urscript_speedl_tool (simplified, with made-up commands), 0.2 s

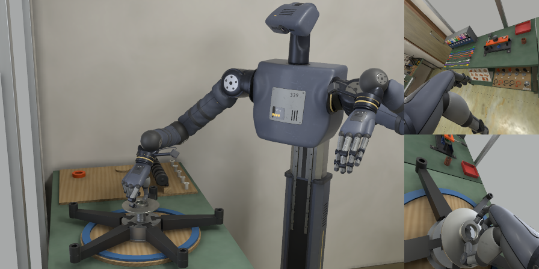R -196 683 1569, 0 100 0, -42 0 -91, 28, tips 17 18 108, 16 77 108, 6 45 63, -10 43 56, -22 41 51. L 381 412 1250, 0 100 0, 57 0 82, 96, tips 15 12 123, 21 -106 124, 4 -106 125, -13 -107 122, -28 -104 102. Base. Camera 796, 0 27 96, 100 -2 0

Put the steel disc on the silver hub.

right: speedl(in_tool([0.000, 0.000, 0.000, 0.00, 0.00, 0.00]), a=5)
right: rq_move(221)
right: set_thumb([-0.008, 0.000, -0.002])
right: set_index([0.000, 0.000, 0.000])
right: set_middle([0.000, 0.000, 0.000])
right: set_ring([0.000, 0.000, 0.000])
right: set_little([0.000, 0.000, 0.000])
left: speedl(in_tool([0.000, 0.000, 0.000, 0.00, 0.00, 0.00]), a=5)
left: rq_move(0)
left: set_thumb([0.000, 0.000, 0.000])
left: set_index([0.000, 0.000, 0.000])
left: set_middle([0.000, 0.000, 0.000])
left: set_ring([0.000, 0.000, 0.000])
left: set_little([0.000, 0.000, 0.000])
set_base([0.000, 0.000, 0.00])
